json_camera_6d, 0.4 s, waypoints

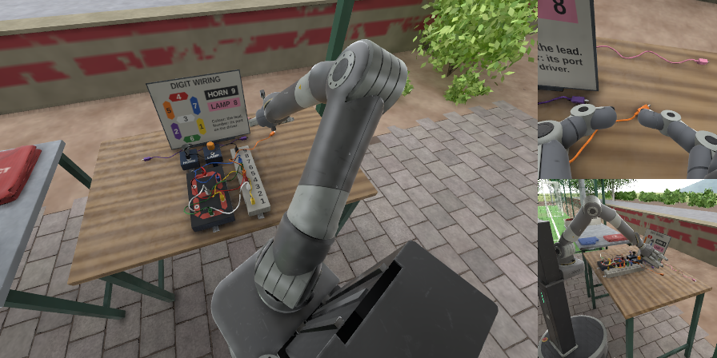R -19 -278 993, -17 -12 98, 94 -30 12, 24, tips 0 -25 158, 30 124 157, 0 23 160, -30 125 157. Base. Head -41 53. Camera 1559, 0 -60 -80
{"arm": {"position": [-0.019, -0.278, 0.993], "rotation": [-0.282, -0.945, -0.167, 0.945, -0.304, 0.124], "gripper": 0.024, "thumb": [0.000, -0.025, 0.158], "index": [0.030, 0.124, 0.157], "middle": [0.000, 0.023, 0.160], "ring": [-0.030, 0.125, 0.157]}, "base": [0.000, 0.000, 0.000], "head": [-0.707, 0.923]}

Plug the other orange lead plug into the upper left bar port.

{"arm": {"position": [-0.011, -0.272, 1.028], "rotation": [-0.015, -0.991, -0.137, 0.993, 0.002, -0.122], "gripper": 0.024, "thumb": [0.000, -0.025, 0.158], "index": [0.030, 0.124, 0.157], "middle": [0.000, 0.023, 0.160], "ring": [-0.030, 0.124, 0.157]}, "base": [0.000, 0.000, 0.000], "head": [-0.706, 0.923]}
